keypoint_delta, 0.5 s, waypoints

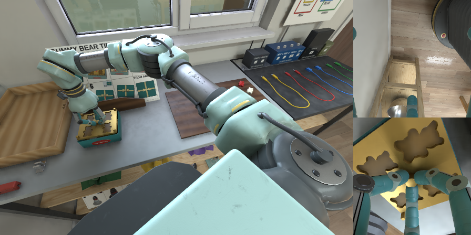R -323 450 355, 2 100 -2, 72 0 69, 9, tips 0 -13 144, 10 6 143, -12 6 145. L -461 357 -179, 0 100 0, 58 0 82, 142, tips 0 82 147, 71 -41 147, -71 -41 147. Base. Head -37 50. Camera 525, 0 77 64, 100 0 0

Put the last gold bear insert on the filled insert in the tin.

R500510500508500506494500493t500518489i478485482m518489489 L500500500 B500500500
